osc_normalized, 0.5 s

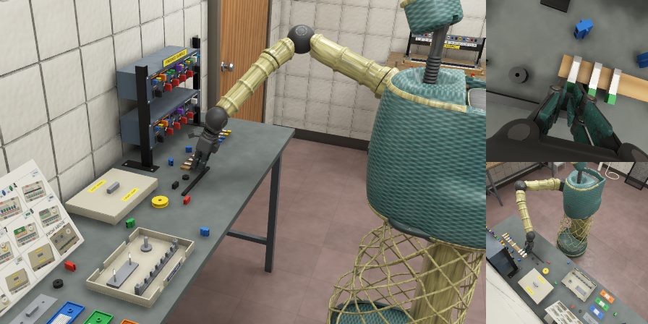R 852 29 906, 34 0 -94, 0 -100 0, 13. Base. Camera 83 1638 1851, 30 -83 -46, -93 -35 4

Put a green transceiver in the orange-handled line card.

[0.038, -0.048, 0.330, 0.000, 0.000, 0.000, 1.00, 0.000, 0.000, 0.000]
